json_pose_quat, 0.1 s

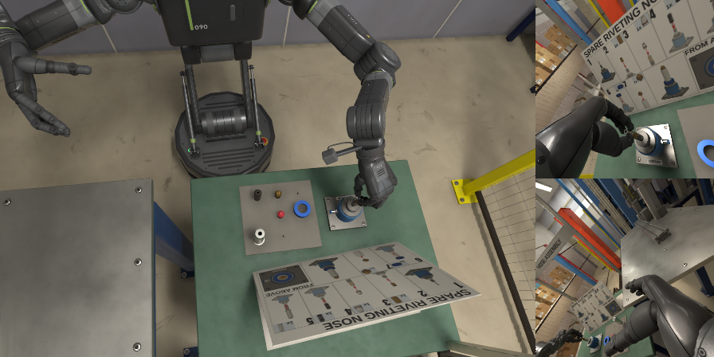R 432 -284 386, 35 91 -24, 91 -39 -13, 96, tips 15 -12 123, 21 106 124, 4 106 125, -13 107 122, -28 104 102. L 636 297 150, 4 2 -100, -93 -37 -4, 5, tips 15 -34 124, 25 -53 126, 6 -56 125, -10 -43 56, -22 -42 51. Base. Camera 825 -33 911, -33 13 -93, 17 98 7
{"right": {"position": [0.432, -0.284, 0.386], "rotation": [0.381, -0.677, -0.401, -0.485], "gripper": 0.096, "thumb": [0.015, -0.012, 0.123], "index": [0.021, 0.106, 0.124], "middle": [0.004, 0.106, 0.125], "ring": [-0.013, 0.107, 0.122], "little": [-0.028, 0.104, 0.102]}, "left": {"position": [0.636, 0.297, 0.150], "rotation": [0.018, -0.828, 0.560, -0.011], "gripper": 0.005, "thumb": [0.015, -0.034, 0.124], "index": [0.025, -0.053, 0.126], "middle": [0.006, -0.056, 0.125], "ring": [-0.010, -0.043, 0.056], "little": [-0.022, -0.042, 0.051]}, "base": [0.000, 0.000, 0.000]}

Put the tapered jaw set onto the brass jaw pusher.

{"right": {"position": [0.432, -0.285, 0.386]}, "left": {"position": [0.635, 0.295, 0.161], "gripper": 0.010, "thumb": [0.015, -0.031, 0.124], "index": [0.025, -0.056, 0.126], "middle": [0.006, -0.059, 0.125], "ring": [-0.010, -0.042, 0.056]}}
